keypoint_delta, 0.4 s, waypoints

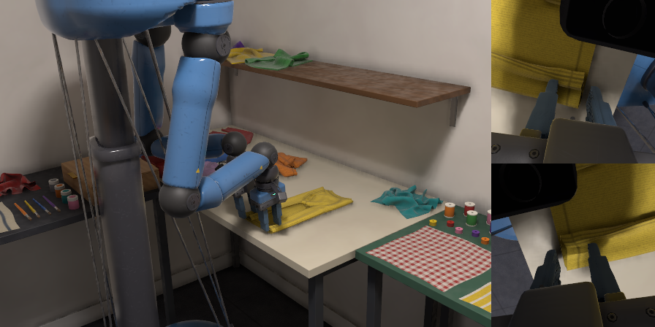R 39 737 1497, 6 99 13, 81 -12 57, 36. L -27 738 1589, 14 99 2, -80 12 -59, 36. Base. Camera 766, -2 34 94, 100 5 0

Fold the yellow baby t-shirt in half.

R500513500 L500513500500500500500500500 B500500500
